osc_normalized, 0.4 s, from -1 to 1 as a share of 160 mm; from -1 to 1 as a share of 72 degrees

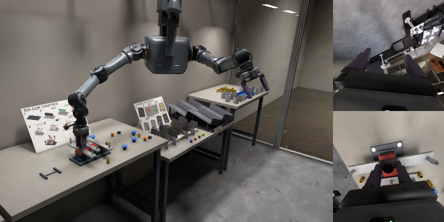R 471 -615 950, 4 -4 -100, -78 -62 0, 43. L 807 307 1357, 43 37 -83, -9 93 36, 94. Base. Camera 1965 -464 1658, -92 23 -31, 22 97 5

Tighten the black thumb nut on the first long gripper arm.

[0.001, 0.005, 0.002, 0.024, 0.015, 0.000, 0.08, 0.000, 0.000, 0.000, 0.000, 0.000, 0.000, -1.00, 0.000, 0.000, 0.000]
